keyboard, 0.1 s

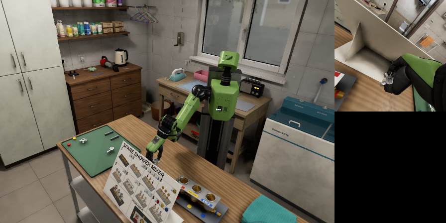R -39 787 912, 0 100 0, -77 0 -64, 27, tips 15 26 124, 24 68 125, 6 68 125, -10 43 56. Base. Camera 1775, 2 47 88, 100 -3 0

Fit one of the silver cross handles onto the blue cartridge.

> d15 s11 q4 x15
